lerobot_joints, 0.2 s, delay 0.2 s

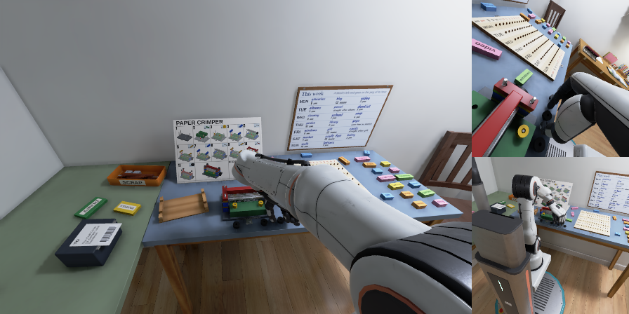R joints -10 -8 125 -64 89 89, 450 -70 23, 0 0 -100, -2 -100 0, 20, tips 21 37 176, 22 95 178, 9 62 106, -14 57 94, -31 55 85. Torso joints 290. Base. Camera 29 147 577, 84 -9 -54, -11 -99 0
{"j1.pos": -9.8, "j2.pos": -7.6, "j3.pos": 124.7, "j4.pos": -64.0, "j5.pos": 88.8, "j6.pos": 89.1, "grip.pos": 15, "thumb_x.pos": 21.4, "thumb_y.pos": 37.4, "thumb_z.pos": 176.3, "index_x.pos": 21.7, "index_y.pos": 95.4, "index_z.pos": 178.1, "middle_x.pos": 9.0, "middle_y.pos": 61.8, "middle_z.pos": 105.5, "ring_x.pos": -13.8, "ring_y.pos": 57.4, "ring_z.pos": 93.9, "little_x.pos": -30.5, "little_y.pos": 55.4, "little_z.pos": 85.0, "t1.pos": 290.0, "forward.pos": 0.0, "left.pos": 0.0, "turn_left.pos": 0.0}

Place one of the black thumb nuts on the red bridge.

{"j1.pos": -9.8, "j2.pos": -7.4, "j3.pos": 124.8, "j4.pos": -63.9, "j5.pos": 88.5, "j6.pos": 89.4, "grip.pos": 15, "thumb_x.pos": 21.5, "thumb_y.pos": 37.7, "thumb_z.pos": 176.3, "index_x.pos": 21.3, "index_y.pos": 95.9, "index_z.pos": 178.1, "middle_x.pos": 8.8, "middle_y.pos": 62.5, "middle_z.pos": 105.6, "ring_x.pos": -13.9, "ring_y.pos": 57.7, "ring_z.pos": 93.8, "little_x.pos": -30.2, "little_y.pos": 55.1, "little_z.pos": 85.3, "t1.pos": 289.9, "forward.pos": 0.0, "left.pos": 0.1, "turn_left.pos": 0.0}
